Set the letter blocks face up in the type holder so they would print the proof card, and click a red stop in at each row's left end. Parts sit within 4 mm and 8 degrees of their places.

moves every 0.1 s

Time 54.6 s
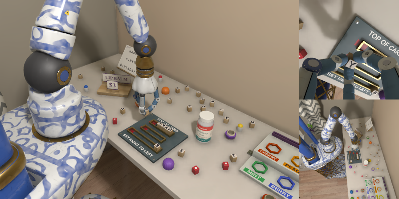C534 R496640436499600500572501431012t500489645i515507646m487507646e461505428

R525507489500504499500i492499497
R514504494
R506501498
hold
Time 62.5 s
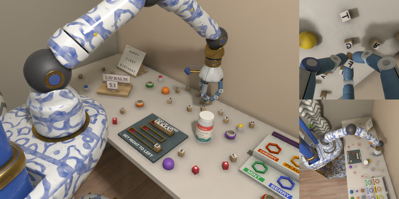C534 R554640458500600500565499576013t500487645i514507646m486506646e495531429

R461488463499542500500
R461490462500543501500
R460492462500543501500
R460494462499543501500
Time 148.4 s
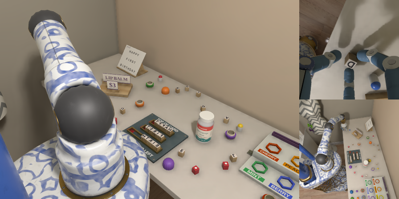C534 R406651489500600500574500567030t500477647i520512647m480511647e429557417

R500500499t500512500i490494500m511494500
Rt500503499i497498499m503498499
Rt500504497i494497496m506497496
Rt500503497i493497495m507497495
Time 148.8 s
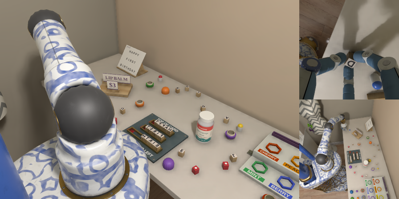C534 R406651488500600500576500565015t500486646i515508647m486507647e428557417

Rt500505498i492496496m508497496
hold
Rt500503499
R500498500
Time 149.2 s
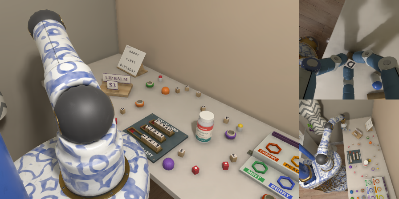C534 R406652488500600500576500565013t500488645i515507646m487506646e428557417

R500491500i492498497
R502483498
R515478487500503500500
R529478475500508500500
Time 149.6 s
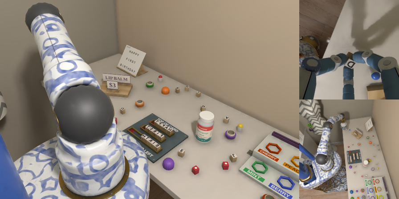C534 R409646486500600501577500564013t500488645i514507646m487506646e429549415

R538482466500515500500
R543488462499522500500m508498497e506455478
R545492460499526499500
R545493460499527499500
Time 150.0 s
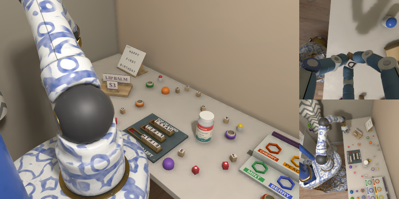C534 R426640471499600501592500538012t500488645i514507646m486506646e432529406

R545495461499527500500
R545496461499527500500
R545497461499527499500
R545498460499527499500
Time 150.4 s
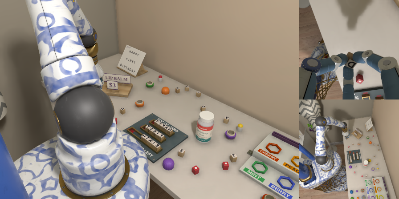C534 R446638454499600501600501499012t500488645i514507646m487506646e438517399

R545499460499527499500
R546500461500528499500
R545501461500528500500
R545502461499527500500
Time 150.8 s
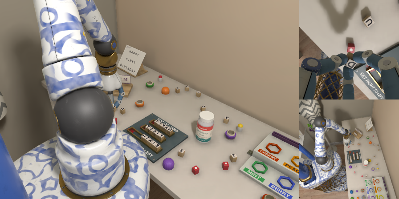C534 R465639436499600501591501459012t500488645i514507646m487506646e447510394

R545503461499526499500
R543505462499524499500
R538506467499517500500
R531507473499510500500i492498497m509499496
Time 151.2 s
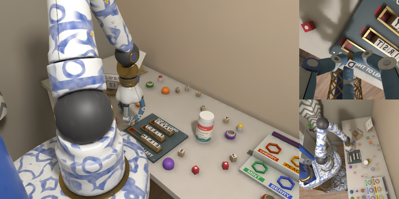C534 R483641420499600500572501431012t500488645i514507646m487506646e458506393

R519506483
R510504491500502499500m509499497
R505502496m508499497
hold
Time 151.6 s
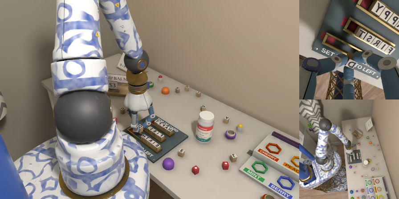C534 R489642415500600500569500428012t500489645i515507646m487507646e463506394

Rt500501500
hold
R499500500499500500500
R499502501497500498500i491499497
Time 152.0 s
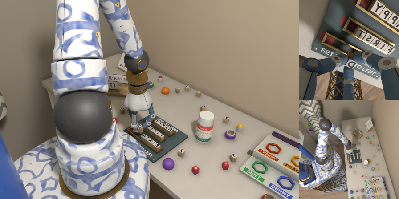C534 R489643415500600500569500428012t500488645i515507646m487507646e463507394

R498504502496499497500
R499506502
R500508501499500499500
R501509499
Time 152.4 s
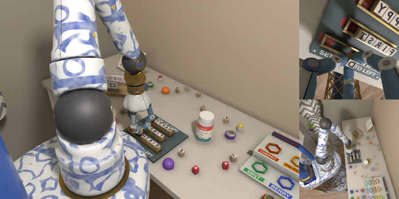C534 R488645416503600496569495428012t500489645i514508646m487507646e459510398

R501510498
R502509498
R501508499
R500505500
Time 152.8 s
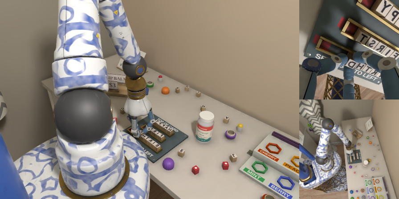C534 R489649415503600496569495428012t500489645i514508646m487507646e461512401

R500503500
hold
hold
hold
Ri496499499m504499499
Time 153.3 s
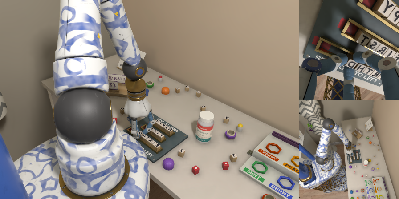C534 R489650415503600496569495428012t500489645i515508646m487507646e462512401

Rt500501500i499500500m501500500
Rt500499500i501500500m499500500
Rt500498500i501501499m499501499
Rt500497500i502501499m498501499
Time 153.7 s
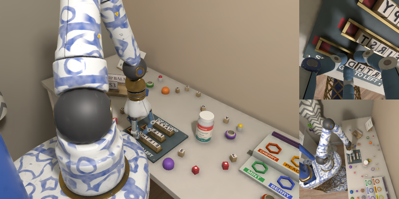C534 R489650415503600496569495428016t500487645i516508646m485507646e462512401

Rt500496500i502502500m498502500
Rt500493500i504503500m496503500
Rt500494501i502502501m497503501
Rt500495501i501501500m498502500
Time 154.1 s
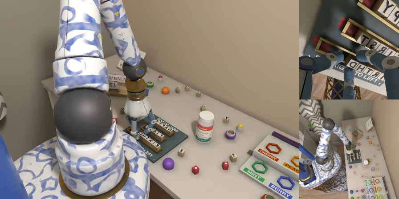C534 R489650415503600496569495428026t500481646i519511647m482510646e462512401

hold
R500494499
R501484499
R510478507500502500500
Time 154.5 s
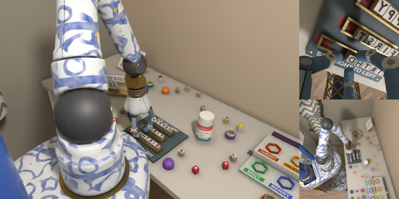C534 R489647415503600496569495428027t500479646i519511646m481510646e460510399

R526476520500505500500
R539480529500509500500
R548487533501514500500
R553493533501518500500
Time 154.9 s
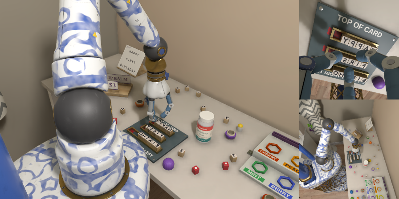C534 R507638428502600496556496417027t500479646i519511646m481511646e462512401

R555496531501520500500
R557498526502520500500
R560500521502519500500
R561501516502519500500e533529519
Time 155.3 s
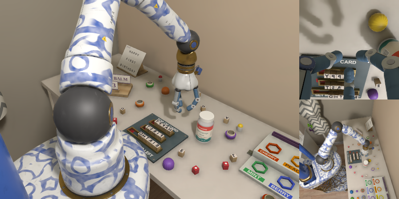C534 R532637439500600497529497404027t500479646i519511646m481511646e474523411

R562503510502520500500
R563505505502520499500
R564506500502520499500
R559508498502517499500
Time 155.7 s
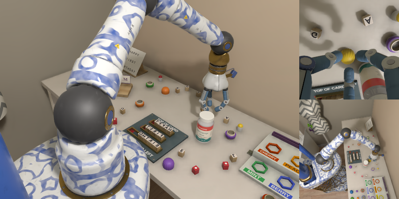C534 R559639441499600498500498400027t500479646i519511646m481511646e491537416

R551510496502512499500
R537510497502508499500
R522508498
R510505499
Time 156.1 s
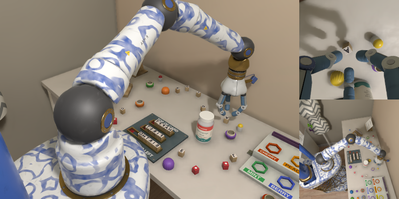C534 R573643439500600500491500400027t500479646i519511646m481511646e504546415

hold
R501500500
hold
R500500500500500500500
R500503501t500498500i501501500m498501500
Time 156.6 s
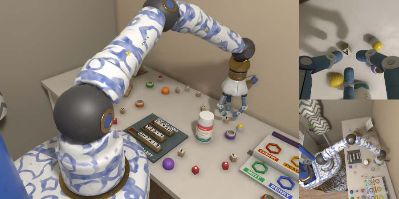C534 R574643440500600500491500400027t500479646i519511646m481511646e505546414

R501508502
R502513502500501500500
R501517501
R500517501
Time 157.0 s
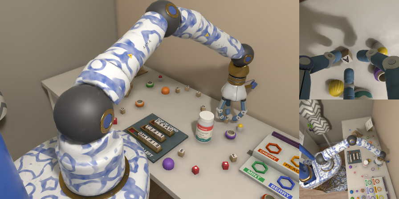C534 R574649440500600500490500401030t500477646i520511646m480512646e507550415

R500511501
R500506500
hold
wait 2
Rt500505500i496498500m504498500
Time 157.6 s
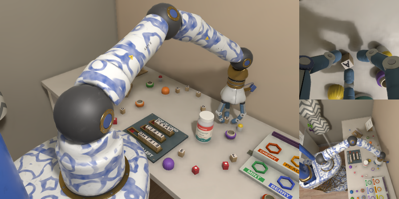C534 R574652440500600500490500401030t500477646i520511646m480512646e507552415

Rt500511500i491495500m509495500
Rt500511500i490494500m510494500
Rt500501499i498499499m502499499
Rt500502498i497498498m505496497
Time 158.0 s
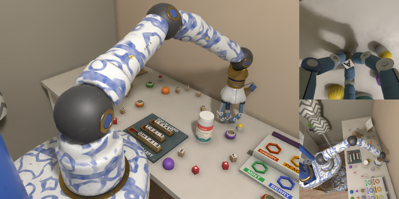C534 R574652440500600500490500401015t500485647i512507646m485510648e507552415

Rt500504497i497498497m506495496
R500495500t500506498i495497498
R500486500i497498498
R490479501500495500500
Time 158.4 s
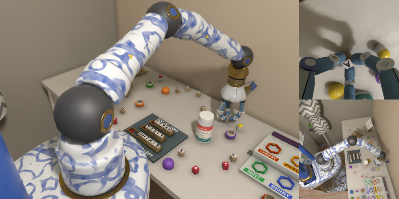C534 R575650440500600500490500401014t500484646i511506645m486509646e507550415

R472476503500487500500t500503499i500499500m502496499
R459478505500477500500m503495498e467468502
R455483505499465501500
R456488503499458501500t500504498i498499499
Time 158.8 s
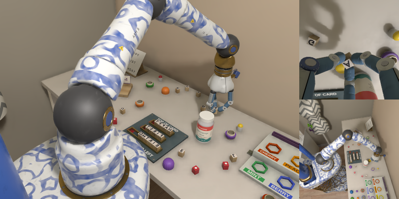C534 R559640442500600501523500403014t500484646i511506645m486509646e495537415

R457490501499456501500t500505498i497499499m504495497
R457491500500455501500m505494497
R457493499500455501500
R457494497499456500500
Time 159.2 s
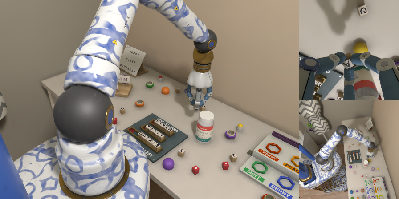C534 R541637442500600501579500438014t500484646i510506645m486509646e486524410

R457494494499456500500
R458495492499456501500
R459497489499456501500
R459498486499456501500
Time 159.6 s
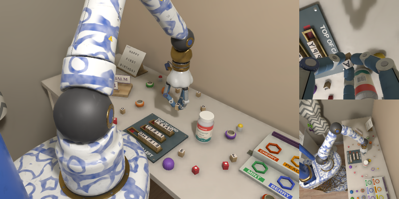C534 R522635438501600500600499500014t500484646i510506645m486508646e479514402

R459498483500456501500
R461500481500456501500
R462502480499456501500
R462504479499457501500
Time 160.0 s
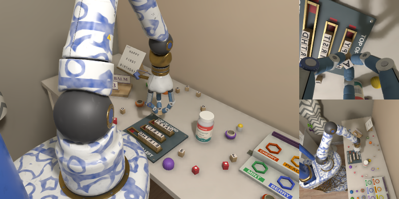C534 R505635430500600501578499562014t500484646i510506645m486508646e477506393

R463506478499457501500
R466510477499463500500
R469514479500473500500t500506497m504494497
R476513484500483501500
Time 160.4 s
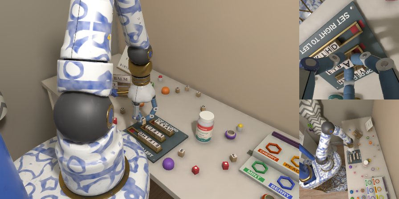C534 R490640421501600500535499594014t500484646i510506645m485508646e475504390

R486510490t500505498i500499499m503494498
R494506496500498501500t500503499m503495498
R498503498i501499500
hold
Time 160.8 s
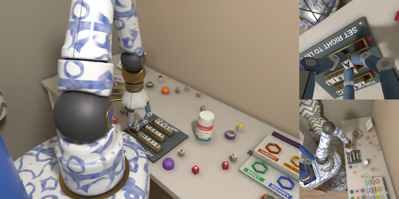C534 R486643418500600501528499596014t500484646i511506645m485508646e475505391

R500500500t500504498
Ri499500499m504496498
R500502501500499500500
R499508501500497500500
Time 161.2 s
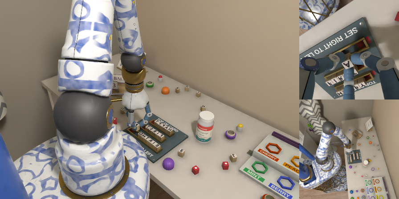C534 R486643418500600501527500596014t500484646i511506644m485508646e476505391

R499511500
R501511499500499500500
R502510499m504495497
R501508499t500504498i499499500
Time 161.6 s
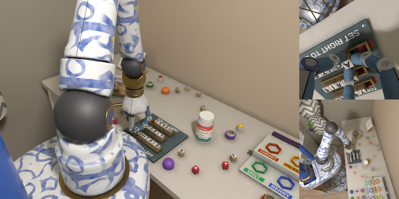C534 R486648418500600500525500597014t500485646i511506644m485508646e478508395

R500506499m505495497
R500504499
hold
Ri498499499
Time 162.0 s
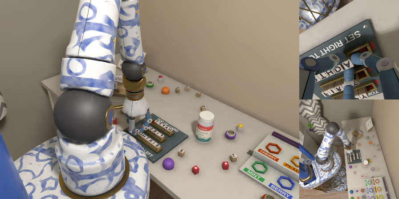C534 R486650418500600500525500597014t500485646i511506645m485508646e479509397

Rt500505498
hold
hold
Rt500502499i499499500m503497499
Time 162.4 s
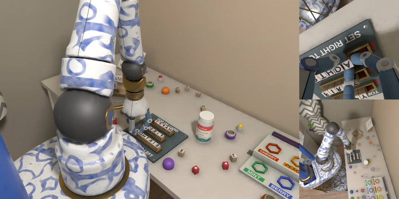C534 R486650418500600500525500597014t500485646i511506644m485508646e479509397

Rt500499500i500499500m500499500
Ri501501500m499500500
Rt500498500i502501500m499501500
Rt500498500i503502500m498501500
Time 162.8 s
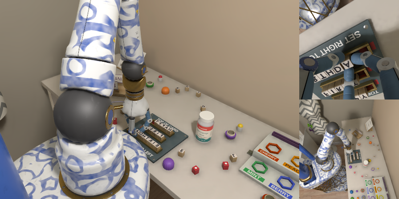C534 R486650418500600500525500597017t500483646i512506645m483509647e479509397

Rt500497500i503502500m498501500
Ri503502500
Rt500498500i504502501
R501495500i504502502
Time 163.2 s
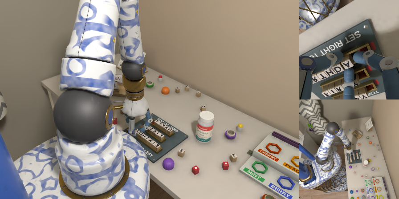C534 R486650418500600500525500597023t500480646i516508645m482510647e479509397

R501487500t500499500i503502502
R507480507i502502501
R518477519
R529480531500502500500e501498497
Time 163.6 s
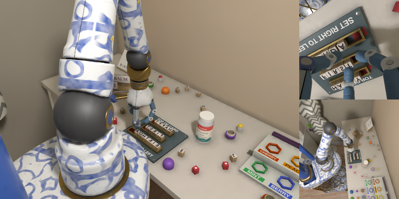C534 R491641423500600501525500597026t500479646i518510646m482510647e478505392

R537486538501504499500
R540492542501504499500
R541496543501505499500
R541498544502505499500
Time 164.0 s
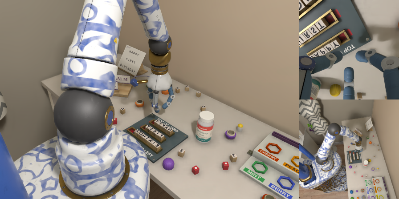C534 R509638441500600502532498595026t500479646i518511646m482510647e482510397

R541498543502505499500
R542499543502505499500
R541501543502505499500
R541503543502505499500
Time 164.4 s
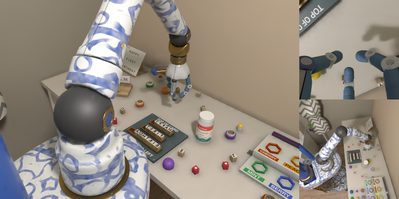C534 R527637460501600503539497592026t500479646i518511646m482510647e490521406

R541504544503505498500
R540505544503505498500
R539507543503504499500
R536509539502504499500
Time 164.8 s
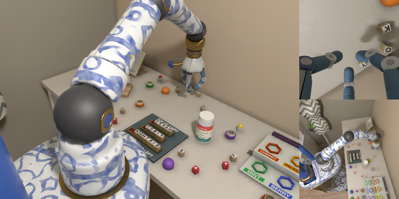C534 R542639477503600505544495590026t500479646i518511646m482510647e500540414

R531510533502503499500
R522509524
R513507514
R506504507
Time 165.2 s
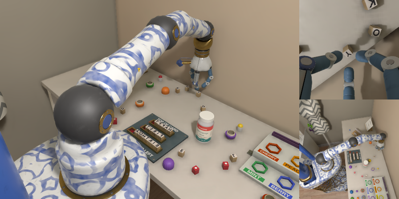C534 R552642487503600506546494588026t500479646i518511646m482510647e507561418

R502502503
hold
hold
hold
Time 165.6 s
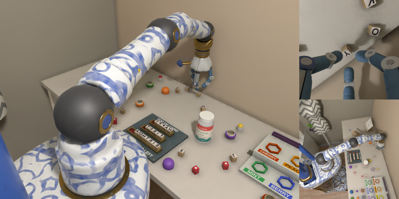C534 R553643488503600506546493588026t500479646i518511646m482510647e507562418

R500501500
R500503500
R500505501
R500505501
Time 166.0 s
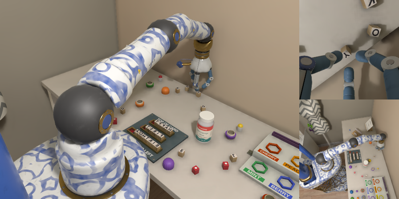C534 R553645488504600507546493588026t500479646i518511646m482510647e508563418

R500506500
R500506500
R500506500
R500505500
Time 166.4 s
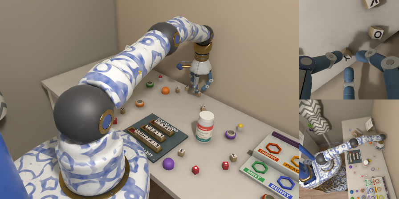C534 R553647488504600506546493588026t500479646i518511646m482510647e508565418

R500505500
R500505500
R500506500
R500506500
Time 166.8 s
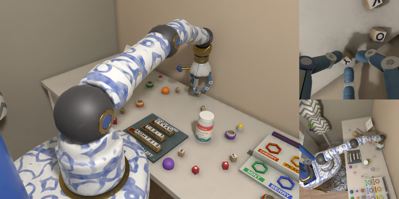C534 R553650488504600506546493588026t500479646i518511646m482510647e508567418

R500505500
R500505500
R500505500
R500504500
